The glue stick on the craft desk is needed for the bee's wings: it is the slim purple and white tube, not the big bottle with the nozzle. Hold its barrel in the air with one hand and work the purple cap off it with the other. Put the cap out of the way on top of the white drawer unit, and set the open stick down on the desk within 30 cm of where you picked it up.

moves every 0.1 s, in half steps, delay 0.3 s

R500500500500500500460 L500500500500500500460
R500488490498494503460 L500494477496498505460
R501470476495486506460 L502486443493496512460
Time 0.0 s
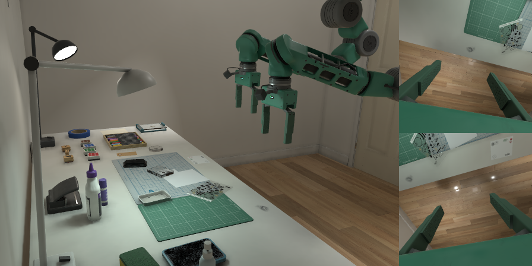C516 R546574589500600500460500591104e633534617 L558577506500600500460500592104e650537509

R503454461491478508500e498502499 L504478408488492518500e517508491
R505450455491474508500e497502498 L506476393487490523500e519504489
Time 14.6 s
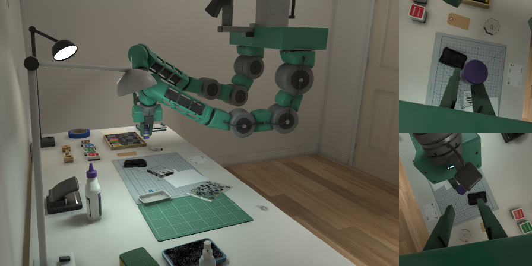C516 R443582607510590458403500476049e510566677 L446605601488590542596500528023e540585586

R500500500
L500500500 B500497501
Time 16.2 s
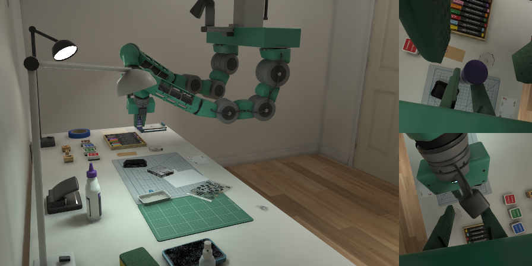C516 R432582635517590460408500461049e487567714 L433605633483590540592500538023e528583630

hold
hold
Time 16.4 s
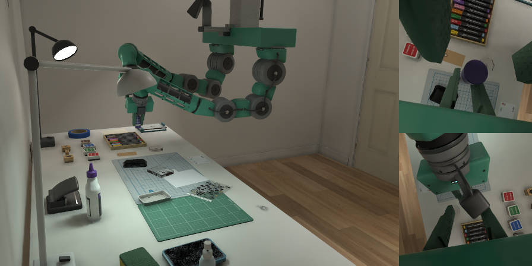C516 R429582639517590460409500459049e483567719 L431605637482590540592500540023e526583636

hold
hold
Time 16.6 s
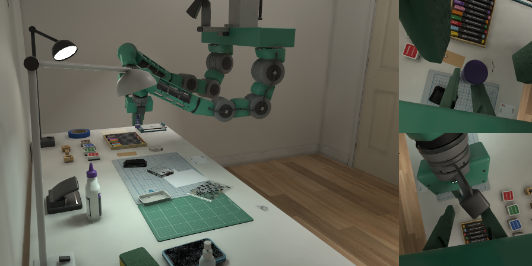C516 R430582638518590460409500459049e483567719 L431605636482590540592500540023e526583636

hold
hold
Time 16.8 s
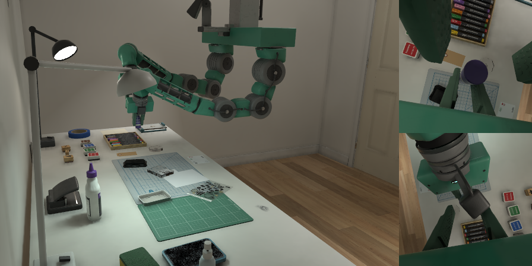C516 R430582638518590460409500459049e483567719 L431605636482590540592500540023e527583636

R503516492
R508532486
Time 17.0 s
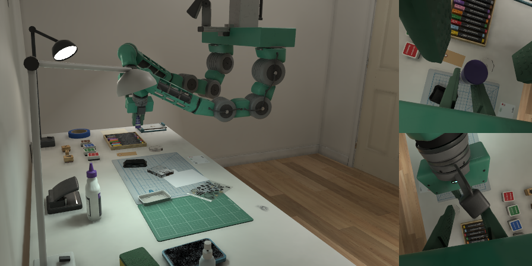C516 R430582638518590460409500459049e483567719 L431605636482590540592500540023e527583636

R511542483
R511534486498500499483
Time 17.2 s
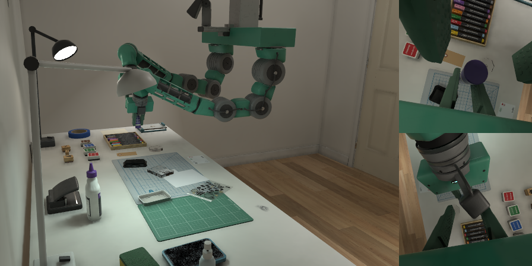C516 R430582638518590460409500459049e483567719 L431605636482590540592500540023e526583636

R507528488
R506520489
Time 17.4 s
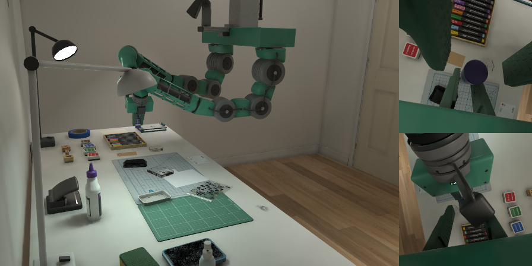C516 R431586637518590460409500459049e483568719 L431605636482590540592500540023e526583636

R505514494
hold
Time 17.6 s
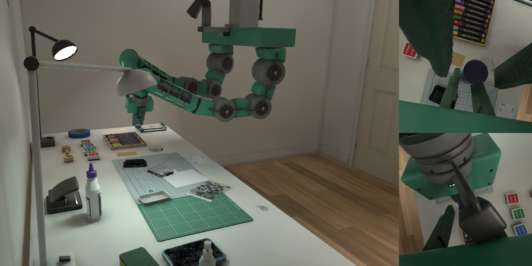C516 R432590635518590460409500459049e484571719 L431605636482590540592500540023e526583636

R500500500500502500500
R497498500500502500483
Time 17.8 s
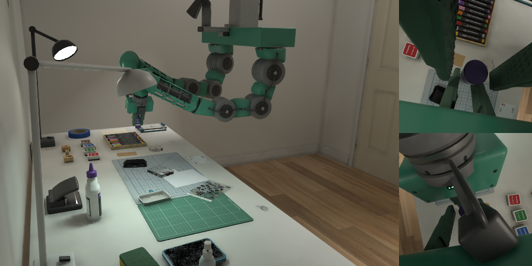C516 R432591634518590460409500459039e485572718 L431605636482590540592500540023e526583636

hold
hold
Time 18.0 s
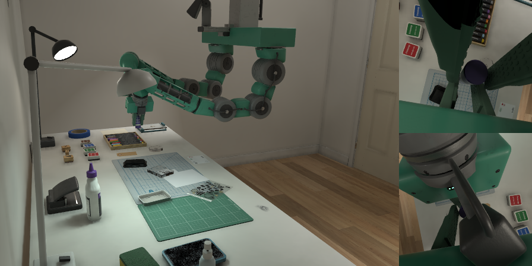C516 R432592634518590460409500459032e485573718 L431605636482590540592500540023e526583636

R500500500
hold
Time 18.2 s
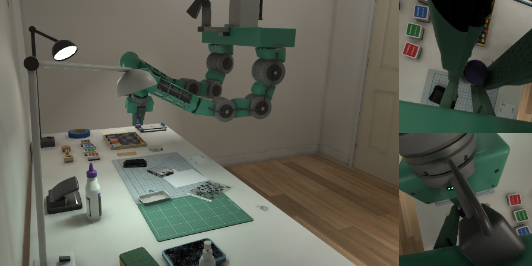C516 R432591634518590460408500460024e485573718 L431605636482590540592500540023e526583636

hold
hold
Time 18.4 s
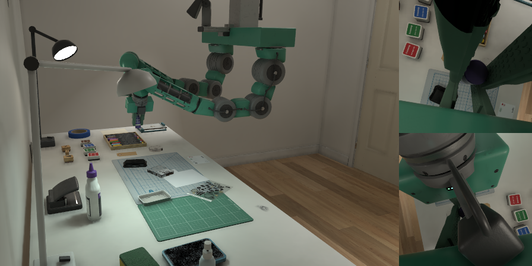C516 R432591634518590460408500460024e485572718 L431605636482590540592500540023e526583636

R499496502 L500502500
R499492502 L501506498
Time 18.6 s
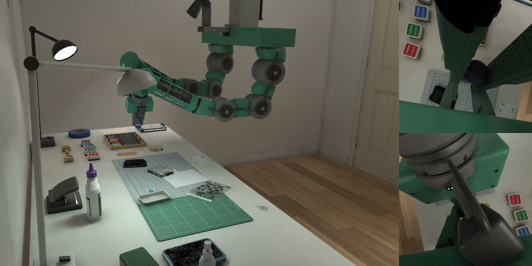C516 R432591634518590460408500460023e485573718 L431605636482590540592500540023e526583636

R498484503 L502512497
R498474506 L502518494
R495464509 L503526492
R495470509 L501520496
R497470508 L501520496
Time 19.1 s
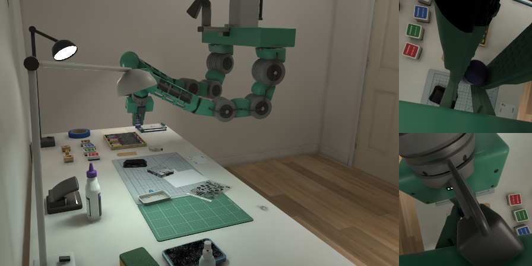C516 R432591634518590460408500460023e485572718 L431605636482590540592500540023e527583636

R496468512 L501520496
R479480542502500501500 L501512496
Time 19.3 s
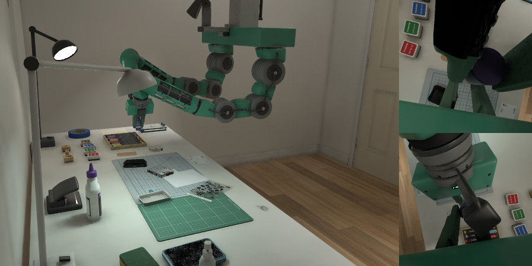C516 R432587635517590459408500460023e484571718 L432608635483590540592500540023e527584636

R462498574504498501500 L501506496500498500500
R440522595509500502500 L497502485500488500500
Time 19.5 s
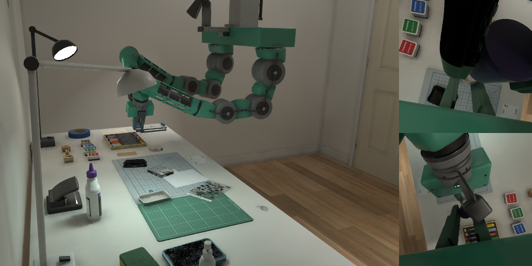C516 R431585636518590459408500460023e484569718 L432610635482590540592500540023e528585636

R430540595512500504500 L494504472500478500500
R427554592515500507500 L492506458500470500500
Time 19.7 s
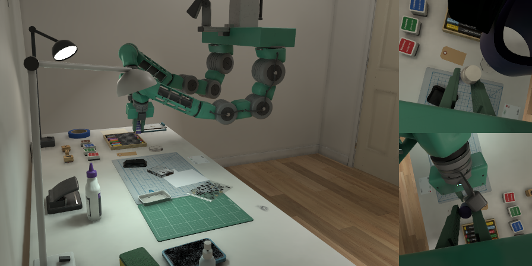C516 R429582640517590460408500460023e483568721 L432611634482590540592500540023e528586636

R428556591515498507500e485496529 L493506454502468501500
R436550597515500507500e490498533 L492504455500468503500
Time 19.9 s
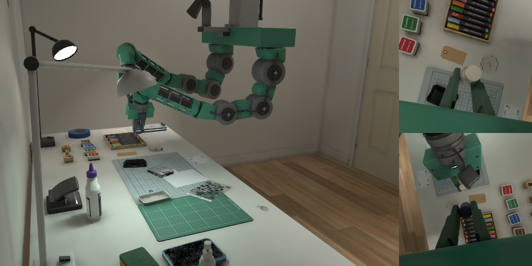C516 R425583647517591461409500460023e482567723 L432611634481590539591500542023e528587636

R442544605513500506500e493500538 L490504454499468502500
R452538612509500505500e499506543 L490504454499466502500
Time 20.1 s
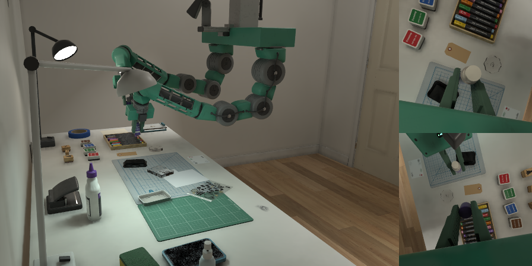C516 R416590658515593467409500460023e479567728 L431612629477590537585500553023e529589634

R459532616508500503500 L492506455500466500500
R470526619506500502500 L492506455502468501500
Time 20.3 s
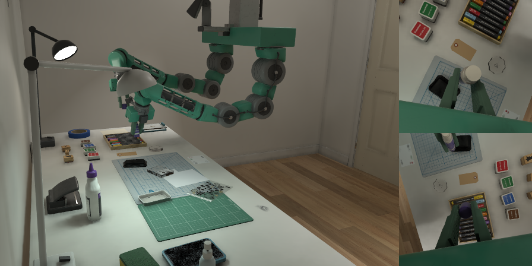C516 R411593665514594470409500459023e479567729 L430612626473590536580500560023e530589634

R476522621 L493504454502468501500
R480518622504500501500 L492504453499468502500
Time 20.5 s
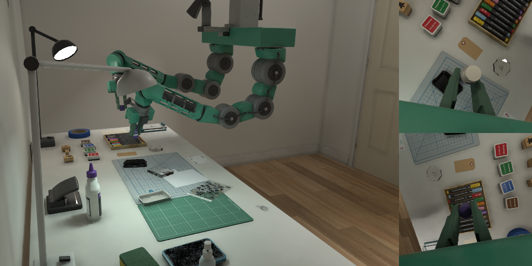C516 R405598679512596474409500459023e479568735 L429613620468590531571501570023e531591633

R483516622 L493504454499466502500
R483516624 L493506451499466502500
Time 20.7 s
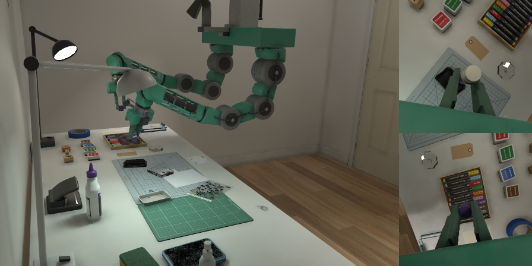C516 R403600687511596475409500459023e479568738 L429613617466589529565500576023e531592632

R483518622 L494506452502468501500
R483516622503500500500 L493506454500468500500
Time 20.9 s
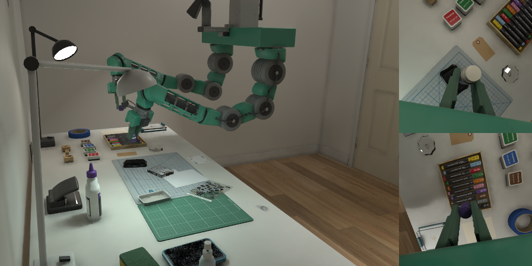C516 R401602699511596476409500459023e480569743 L428614612463589525557501582023e532593632

R481514623e502490540 L493504454500466500500
R481516623503500502500e499490540 L494504452499466502500
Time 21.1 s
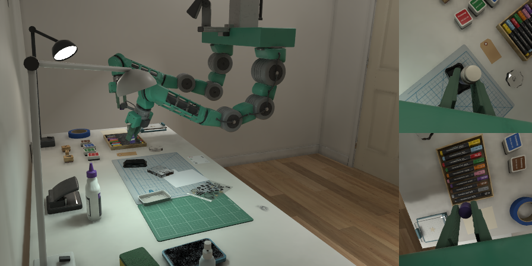C516 R399603711510597477409500459023e481569747 L427614608459589520547501588023e533593631

R483516622503500502500e496496540 L494504452500468503500
R484518623e492502542 L494506452500468503500
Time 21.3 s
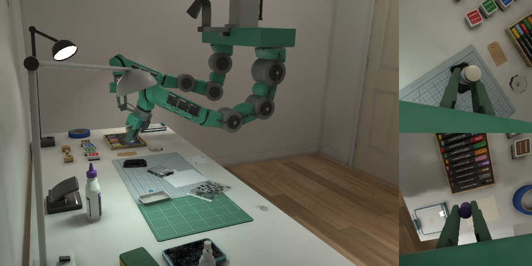C516 R398605722510597477409500459023e481569751 L427615603458589517538500593023e533594630

R483516624503500500500e485502542 L494504452500468500500e498506496
R481516623e483496540 L493504454500468500500e498494496
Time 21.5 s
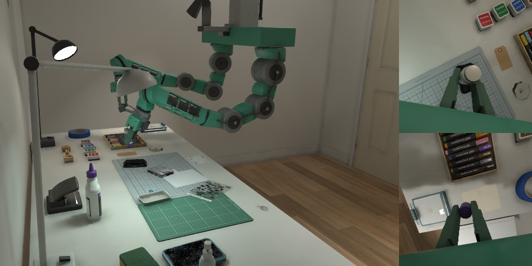C516 R396606734510597478409500459023e481568755 L426615599456589512527501596023e533594630

R481518623503500502500e481502543 L490506454500466503500e500490497
R482528619503500502500e492504527 L486512453499466504500e498500496
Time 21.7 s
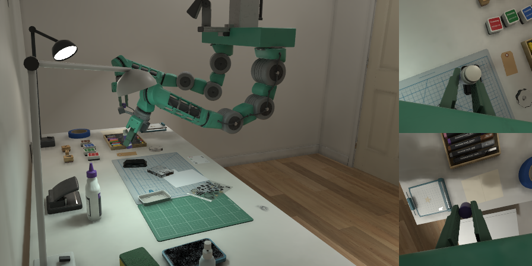C516 R394608746510597478409500459023e480568759 L426616594454588507516500599023e533595629

R484538617 L484518456498468506500
R483550612 L478518457497470508500
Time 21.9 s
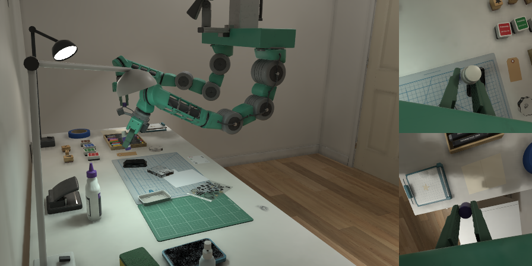C516 R392610761510597479409500459023e478568765 L425616589453588501503500600023e533594628

R484562604502500501500 L470518461497470510500
R488582590 L465526464497470513500
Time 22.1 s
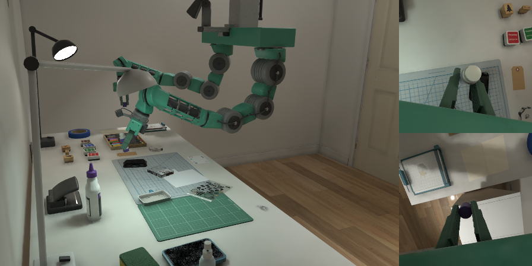C516 R391613772509598480409500459023e476568769 L424618584452588496492500600023e533595628

R490596574 L462532467496470515500
R492606558 L459534468495472516500
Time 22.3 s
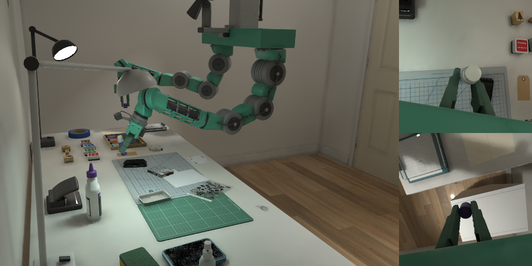C516 R389617783509597480409500459023e473569774 L421619580451586490482501598023e532595628

R492606545502500501500 L457534471493474515500
R494602536 L457530474493476515500
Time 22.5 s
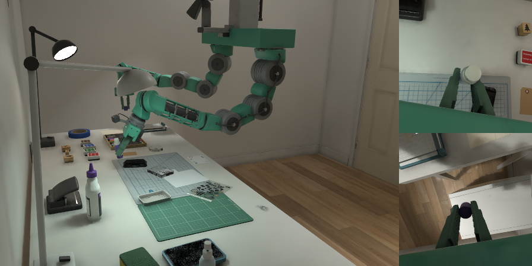C516 R388625791509598480409500459023e472572777 L418622577448584484472501596023e531596628

R494588531 L465526477494480513500
R495554519 L478516485498488509500
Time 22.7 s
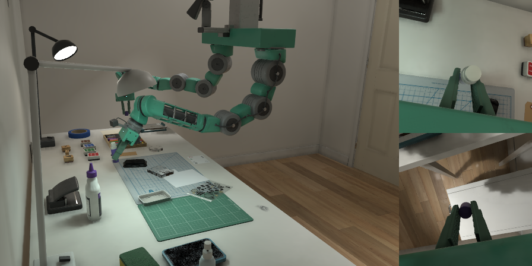C516 R387635797509598480409500459023e470576779 L414625574446581478463501593023e530597628

R497524508 L492508494499494504500
hold
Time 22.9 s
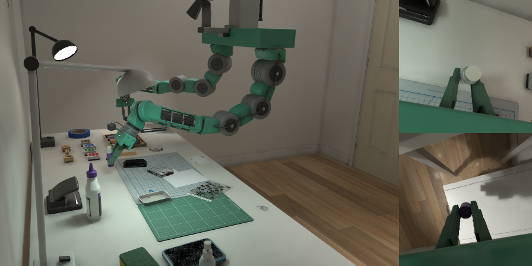C516 R387645800509598480409501459023e469578781 L410628571444578472456501590023e529597629

hold
L499500502
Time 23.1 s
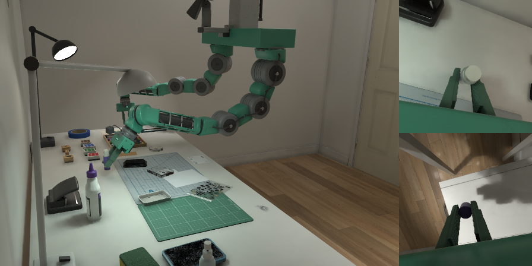C516 R386650802509598481409500459023e469579781 L408630570443577470453500588023e529597629

R500516500
R500548500
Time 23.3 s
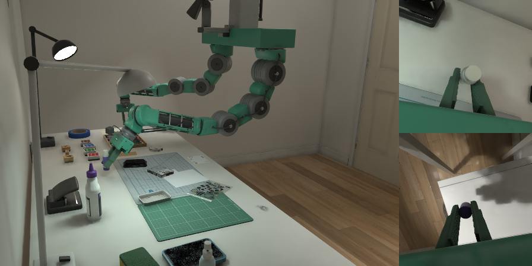C516 R386650802509598481409500459023e469579781 L408630570443576469452500588023e529597629

R501574498
R501580498
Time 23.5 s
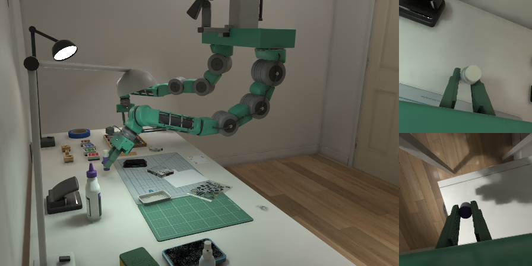C516 R386650802509598481409500459023e469579781 L408630570443576469452500588023e529597629

R500572500
R499560502
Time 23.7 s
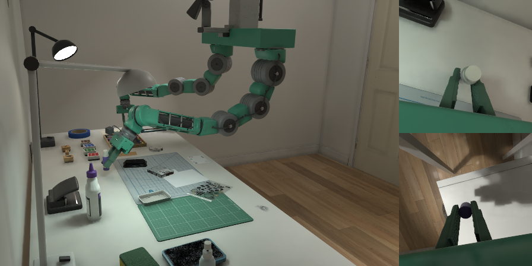C516 R386653802509598481409500459023e468580781 L408630570443576469452500588023e529597629

R499548502
R499536502
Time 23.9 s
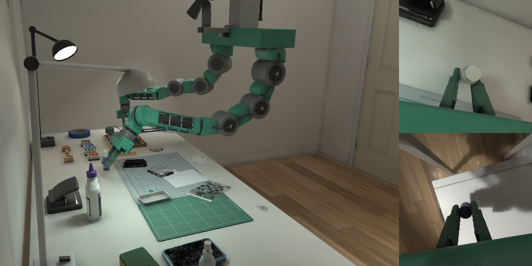C516 R386663802509598481409501459023e467582782 L408630570443576469452500588023e529597629

R500522500502500501515
R500510500
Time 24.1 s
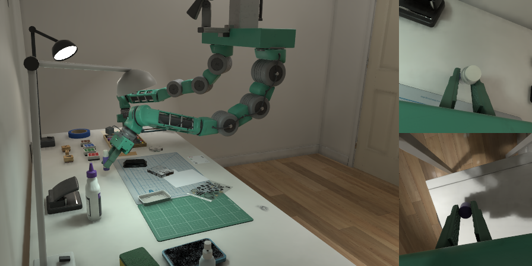C516 R386667802509598481409500459023e467583782 L408630570443576469452500588023e529597629

hold
hold
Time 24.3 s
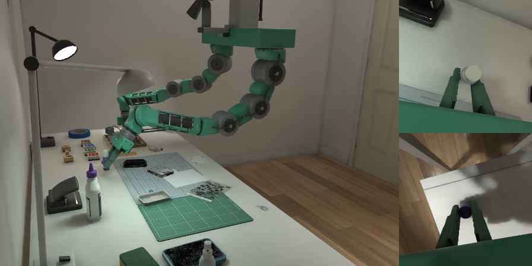C516 R386671802509598481409500459023e466583783 L408630570443576469452500588023e529597629

hold
hold
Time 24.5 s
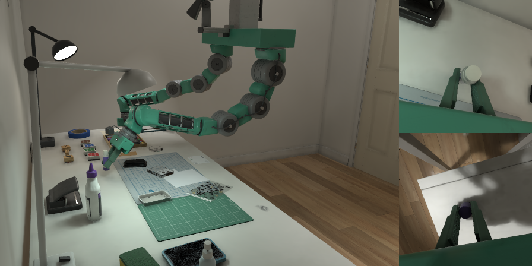C516 R386673802509598481409500459023e466583782 L408630570443576469452500588023e529597629

R500484500500500500522 L500506500
R500454500 L500520500
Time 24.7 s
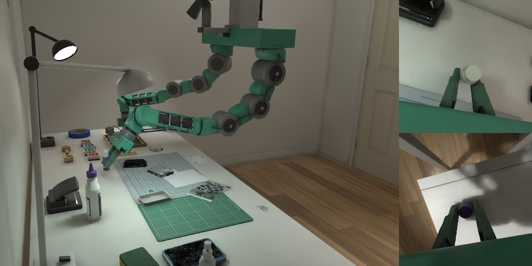C516 R386673802509598481409500459038e466584782 L408630570443576469452500588023e529597629

R499422502 L500532500
R500400500 L500534500
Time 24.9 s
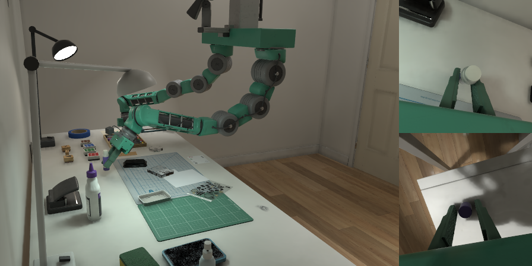C516 R386673802509598481409500459038e466584782 L408630570443576469452500588023e529597629

R500394500 L500526500500502500500
R500398500e506470499 L500520500
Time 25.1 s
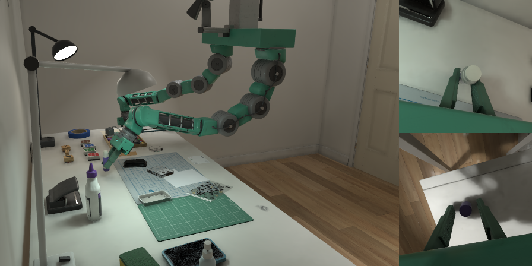C516 R386669802508598481409500459051e467584782 L408631570443576469452500588023e529598629

R500426500e503470500 L499512502501500498521e503496500
R500460500
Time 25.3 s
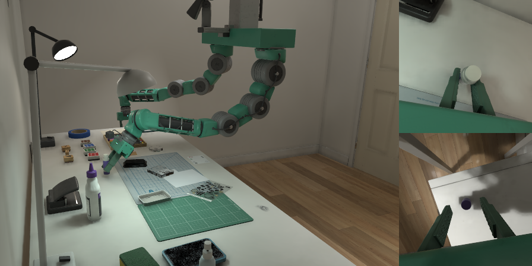C516 R386660802508598481409500459060e469583781 L408635570443576469452500588023e529598629

L500502500
hold
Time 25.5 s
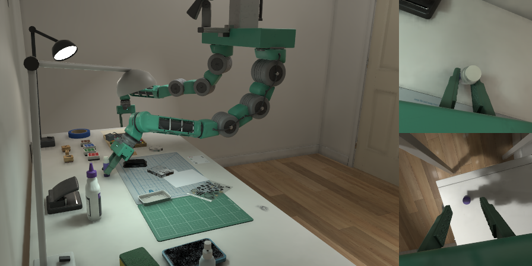C516 R386648802508598481409500459060e470579781 L408637570443577470453500588023e529598629

hold
hold
